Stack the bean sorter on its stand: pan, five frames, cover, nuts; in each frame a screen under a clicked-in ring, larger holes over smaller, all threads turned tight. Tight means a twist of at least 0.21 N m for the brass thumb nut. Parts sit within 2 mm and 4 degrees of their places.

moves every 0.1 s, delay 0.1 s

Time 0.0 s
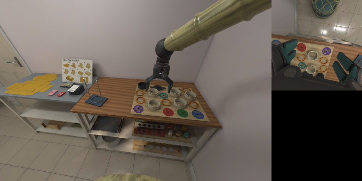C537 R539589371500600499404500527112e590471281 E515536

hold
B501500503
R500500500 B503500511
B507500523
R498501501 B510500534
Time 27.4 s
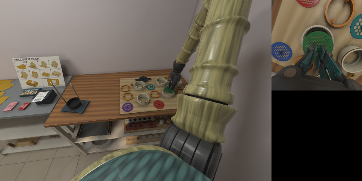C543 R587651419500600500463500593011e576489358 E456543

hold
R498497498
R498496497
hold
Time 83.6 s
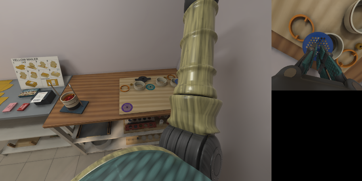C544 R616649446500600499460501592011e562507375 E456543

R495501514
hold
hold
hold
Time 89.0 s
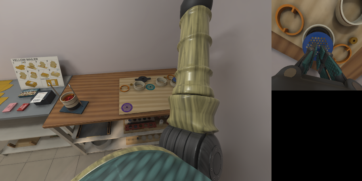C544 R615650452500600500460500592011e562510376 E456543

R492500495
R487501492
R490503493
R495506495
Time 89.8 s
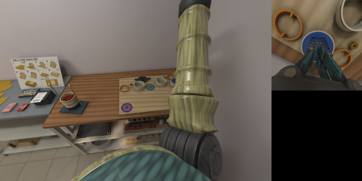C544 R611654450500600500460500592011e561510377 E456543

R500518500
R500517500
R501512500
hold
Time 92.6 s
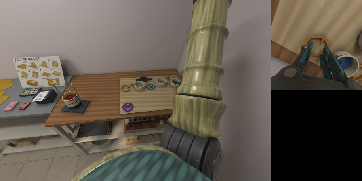C543 R616654422500600500461500592033e571498370 E456543

hold
R497495498
R496493497
hold
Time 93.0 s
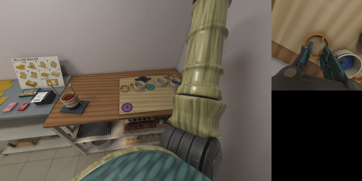C544 R613655420500600500461500592033e566496366 E456543

hold
R497498497
hold
R498503499
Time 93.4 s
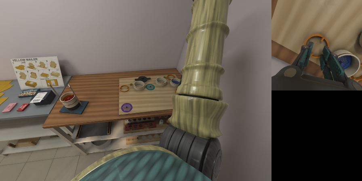C544 R612654419500600500461500592033e565495364 E456543

R499514499
R500523499
R501525500
R502521502
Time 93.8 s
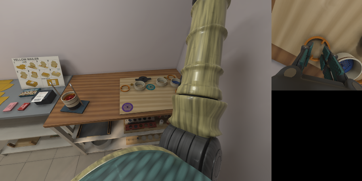C543 R614659421500600500461500592033e572501372 E456543

R503514502
R502505502500500500524
R499498499
hold
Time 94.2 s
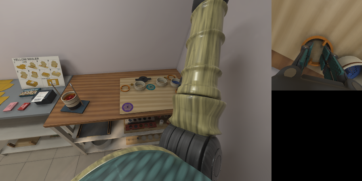C543 R614664421500600500461500592041e571503372 E456543

hold
hold
hold
hold
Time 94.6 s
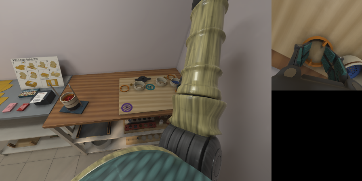C544 R612664419500600500461500592053e568501369 E456543

hold
hold
hold
hold
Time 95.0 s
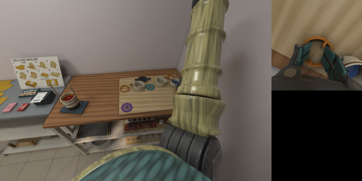C544 R612663419500600500461500592053e569501369 E456543

hold
R501502501
R502503501
R503505502
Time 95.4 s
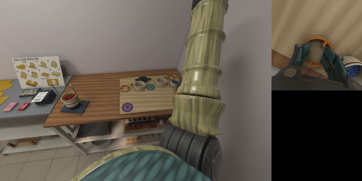C543 R614663421500600500461500592053e572503372 E456543

R503505502
R503504502
hold
hold
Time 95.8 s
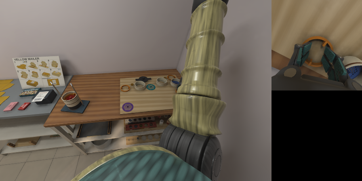C543 R615665422500600500461500592053e573505373 E456543

hold
R498485498
R498471499500499500500
R497462506500496500500
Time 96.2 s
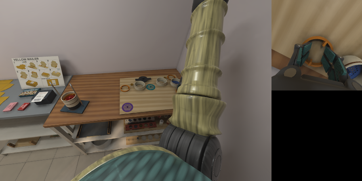C544 R614661421500600500461500592053e570500369 E456543

R497463513500492500500
R495476524500487500500
R495492532500483500500
R496500536500482500500
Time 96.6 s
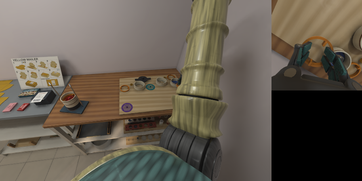C544 R613649429500600500447500585053e567497368 E456543

R498502538500482500500
R500503538501482500500
R500504538501482500500
R500506531501485500500
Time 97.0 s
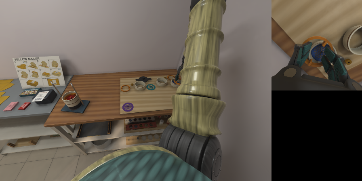C543 R613649447500600500426500567053e573506375 E456543

R498506521501490500500
R497501510501494500500
hold
hold
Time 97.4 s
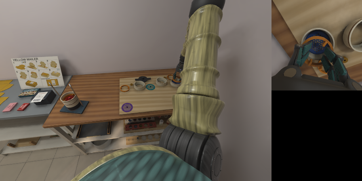C544 R611652453499600499417500556053e570508372 E456543

hold
hold
hold
hold
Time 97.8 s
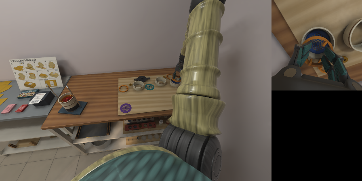C544 R607652449500600500417500556053e563503366 E456543

hold
hold
hold
hold
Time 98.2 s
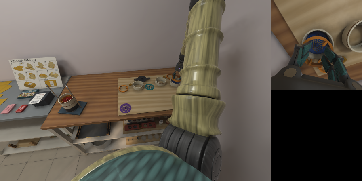C544 R606651448500600500418500557053e563503366 E456543

hold
hold
hold
hold
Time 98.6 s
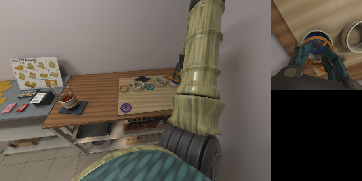C544 R608650449500600500418500557053e566504369 E456543

hold
hold
R500504501
hold
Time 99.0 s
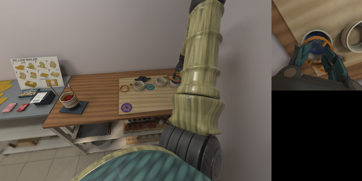C544 R609650451500600500418500557053e569506372 E456543

hold
hold
hold
hold
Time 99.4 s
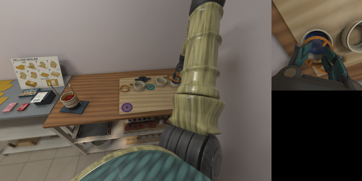C544 R610651452500600500417500556053e570507373 E456543

hold
hold
hold
hold
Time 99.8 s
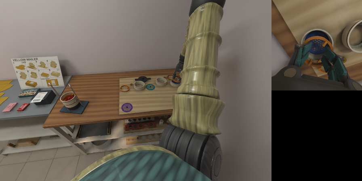C544 R610651452500600500417500556053e570507373 E456543

hold
hold
R497497497
R497496497
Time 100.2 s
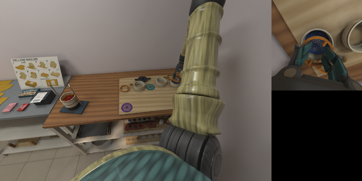C544 R610651451500600500417500556053e569506372 E456543

R497496497
hold
hold
hold
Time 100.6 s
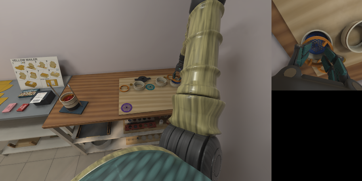C544 R609650451500600500417500556053e568505371 E456543

R497503493
R495506488
R496507491
R498507497
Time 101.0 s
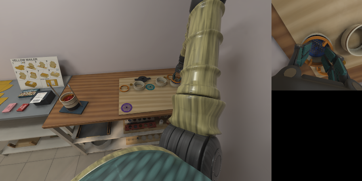C544 R608652448500600500417500556053e568504371 E456543

R499508499
R500508500
R500510500
R500515500
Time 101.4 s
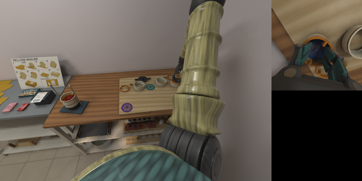C544 R609655449500600500417500557052e570507373 E456543

R500518500
R501517501
R501510501
R501504501
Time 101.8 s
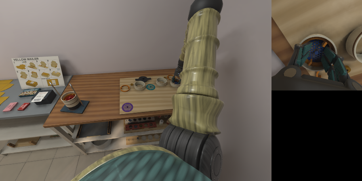C543 R610661450500600500417500556052e574512377 E456543

hold
hold
R499500498500500500490
R499500498500500500490
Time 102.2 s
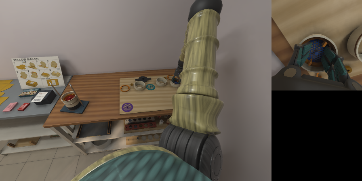C544 R610661450500600500417500556052e573512377 E456543

R499500499500500500490
R499499499500500500493
hold
hold
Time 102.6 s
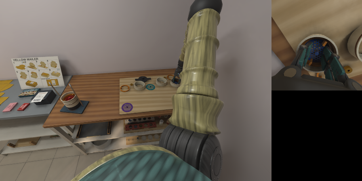C544 R610661449500600500417500556040e572512376 E456543

hold
hold
hold
R498493499
R498487499
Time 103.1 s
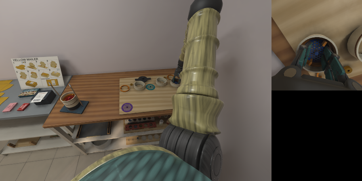C544 R609660449500600500417500556040e571511375 E456543

R499489499
R499496498500500500527
hold
hold
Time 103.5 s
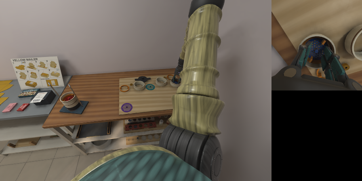C544 R608658448500600500417500556056e570509373 E456543

hold
hold
R499503499
R499507499
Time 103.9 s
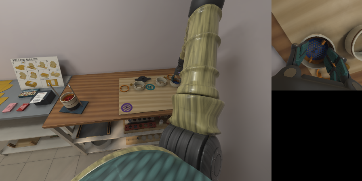C544 R608658448500600500417500556064e570509373 E456543

R499512499
R499517498
R499517499
hold
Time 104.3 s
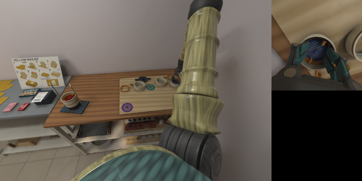C543 R610659451501600501417500556065e573512378 E456543

R502508501
R504501503
R503498502
R500496500500500500505
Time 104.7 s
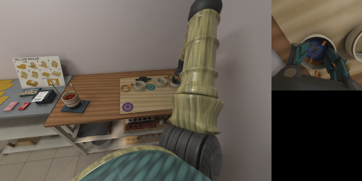C543 R611659451500600500417500556064e574512377 E456543

R498491498
R497485497
R497486496
R496492495
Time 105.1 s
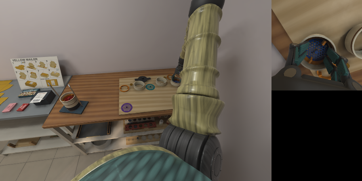C544 R608656448500600500417500556068e568507372 E456543

hold
hold
hold
hold
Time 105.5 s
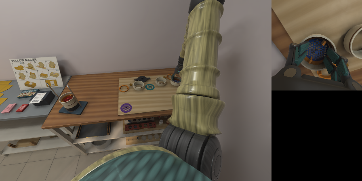C544 R606655446500600500417500556068e565505369 E456543

R498499499
hold
hold
hold
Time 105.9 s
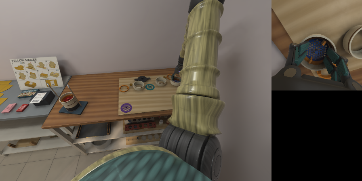C544 R607655446500600500417500556068e566505370 E456543

hold
R500502500
R500503501
hold
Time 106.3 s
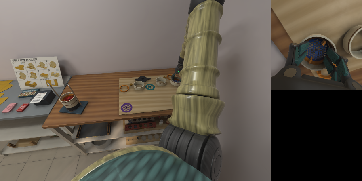C544 R608655448500600500417500556068e568506372 E456543

hold
hold
R500486500
R496472499
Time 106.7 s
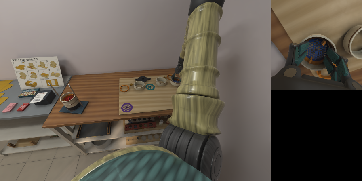C544 R608654448500600500417500556068e569506372 E456543

R480468496500499500500
R463474490500498500500
R449482488500497500500
R443489486500496500500
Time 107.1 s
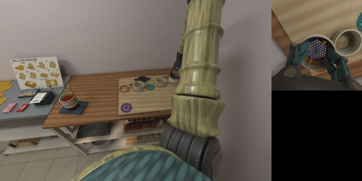C544 R593643444500600500416500554068e556495364 E456543

R442492486500496500500
R444493487499496500500
R444494488499496500500
R446496490500497500500
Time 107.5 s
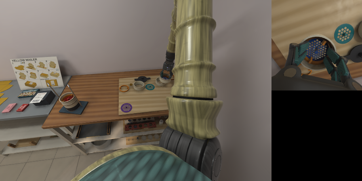C544 R570640440501600500413500549068e543489362 E456543

R447497491500497501500
R448498491499496501500
R450499493499496501500
R452501494499497501500
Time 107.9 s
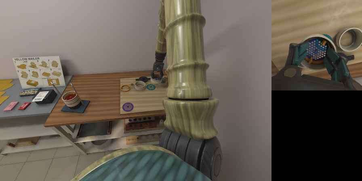C543 R549637440501600500410501544068e535487365 E456543

R451499492499497501500
R446493488500496501500
R444491486501496500500
R443492485500496500500
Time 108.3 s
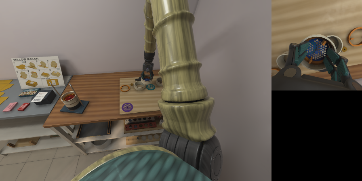C543 R525636434500600500408500539068e518484357 E456543

R444493487500496500500
R446495489500497501500
R449496491500497501500
R448495490500496501500
